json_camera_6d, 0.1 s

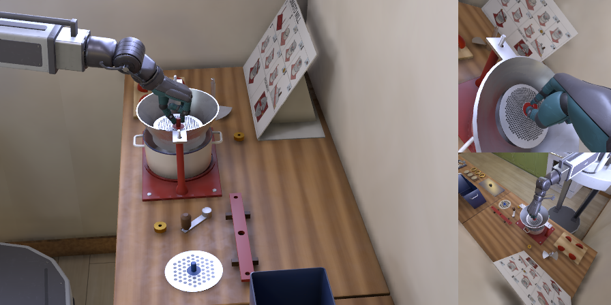R -134 -85 1847, 1 85 52, 94 -19 29, 0, tips 18 41 121, 16 61 122, 7 33 70, -8 28 64, -17 31 57. Base. Camera 1142, 0 -81 -58
{"arm": {"position": [-0.134, -0.085, 1.847], "rotation": [-0.343, -0.485, 0.805, 0.939, -0.186, 0.289], "gripper": 0.000, "thumb": [0.018, 0.041, 0.121], "index": [0.016, 0.061, 0.122], "middle": [0.007, 0.033, 0.070], "ring": [-0.008, 0.028, 0.064], "little": [-0.017, 0.031, 0.057]}, "base": [0.000, 0.000, 0.000]}

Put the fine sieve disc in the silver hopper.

{"arm": {"position": [-0.134, -0.084, 1.848], "rotation": [-0.342, -0.492, 0.801, 0.939, -0.200, 0.278], "gripper": 0.000, "thumb": [0.019, 0.061, 0.111], "index": [0.020, 0.040, 0.115], "middle": [0.007, 0.033, 0.070], "ring": [-0.008, 0.029, 0.064], "little": [-0.016, 0.031, 0.057]}, "base": [0.000, 0.000, 0.000]}
